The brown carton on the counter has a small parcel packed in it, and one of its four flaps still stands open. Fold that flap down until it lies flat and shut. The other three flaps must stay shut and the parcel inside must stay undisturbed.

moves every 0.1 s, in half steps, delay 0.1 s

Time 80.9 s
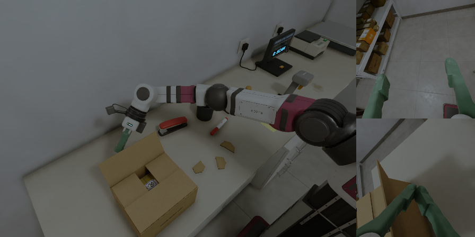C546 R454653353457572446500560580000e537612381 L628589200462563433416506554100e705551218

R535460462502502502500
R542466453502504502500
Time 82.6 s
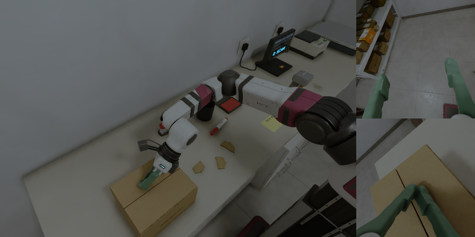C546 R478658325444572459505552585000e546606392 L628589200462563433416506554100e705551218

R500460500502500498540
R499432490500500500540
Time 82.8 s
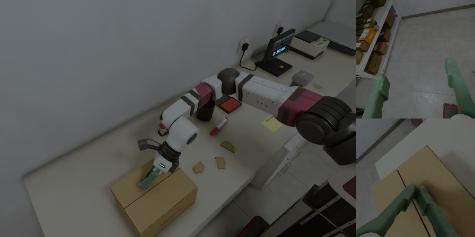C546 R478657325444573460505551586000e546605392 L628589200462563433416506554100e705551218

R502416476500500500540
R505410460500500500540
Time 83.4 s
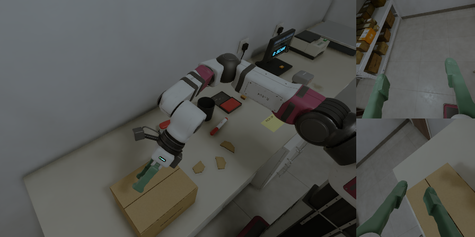C546 R479630313444573460505551586036e539589387 L628589200462563433416506554100e705551218

R499490490500500500540
R500500500500500502540
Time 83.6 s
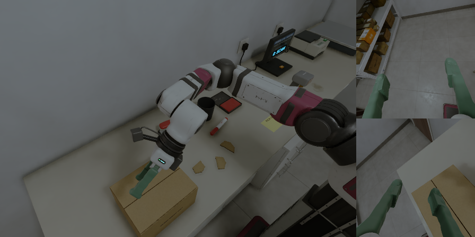C546 R479627310445573460506551586054e537592385 L628589200462563433416506554100e705551218

R500500500500500502540
R502500500500500500532
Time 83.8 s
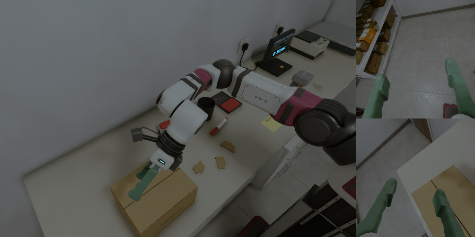C546 R479628310444573460505551586072e537593385 L628589200462563433416506554100e705551218

R500500500
hold
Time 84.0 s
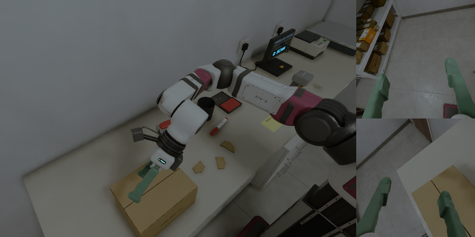C546 R479627310444573460505551586090e537593385 L628588200462563433416506554100e705551218

hold
hold
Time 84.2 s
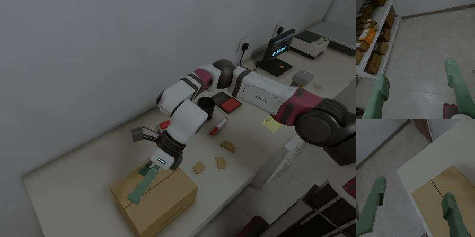C546 R479628310444573460505551586100e537593385 L628589200462563433416506554100e705551218

hold
hold
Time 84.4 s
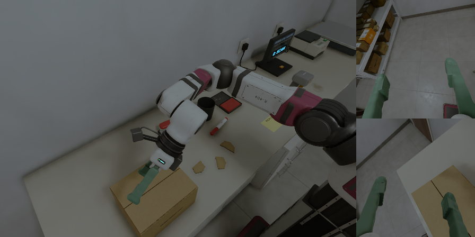C546 R479628310444573460505551586100e537593385 L628589200462563433416506554100e705551218

hold
hold
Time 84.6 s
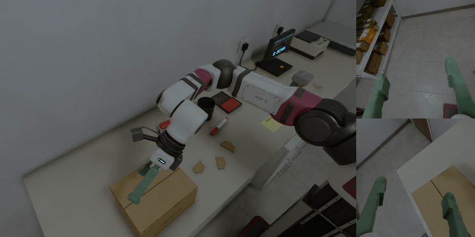C546 R479627310444573460505551586100e537593385 L628589200462563433416506554100e705551218

hold
hold
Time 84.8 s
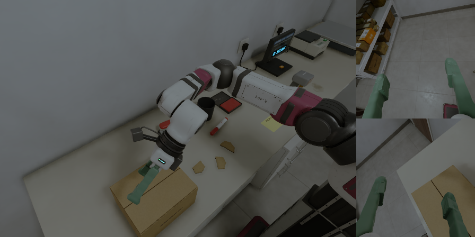C546 R479628310444573460505551586100e537593385 L628589200462563433416506554100e705551218

hold
hold
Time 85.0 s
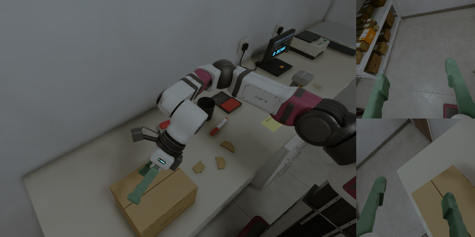C546 R479628310444573460505551586100e537593385 L628589200462563433416506554100e705551218

done
